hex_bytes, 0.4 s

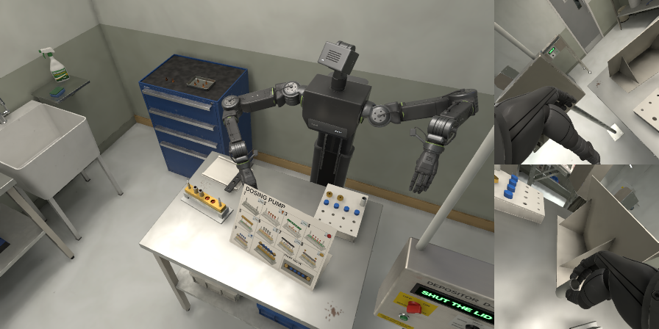R -40 1157 954, 1 100 1, 37 1 -93, 15, tips 13 26 104, 20 54 105, 5 54 104, -9 36 47, -18 35 43. L 556 894 753, 0 100 0, 50 0 87, 81, tips 13 10 103, 18 -89 104, 3 -90 105, -11 -90 102, -24 -88 86. Base. Camera 2197, -4 72 69, 100 5 0

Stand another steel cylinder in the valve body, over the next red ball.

3C46627E47E180393EFEE800800800800800800800800800800800800800800800800800800800800800000800800800800800800800800800800800800800800800800800800
